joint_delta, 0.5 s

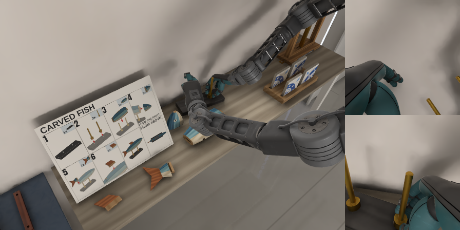R joints 32 35 -73 89 -4 -70 135, 540 -192 839, 36 24 -90, 56 -83 1, 12, tips 6 36 121, 25 62 125, 6 64 124, -10 43 56. L joints 62 18 -100 52 21 36 47, 628 -49 977, 25 -67 -70, -24 66 -71, 96, tips 15 12 123, 24 -106 124, 6 -106 125, -10 -40 66. Torso joints 505. Base. Camera 588 732 1716, 9 -66 -75, -99 -14 0

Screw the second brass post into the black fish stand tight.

R490435530454499387573489t520525490i496479492m499485495r500500500 L501500500501500500500500t500500500i500500500m500500500r500500500 B500500500
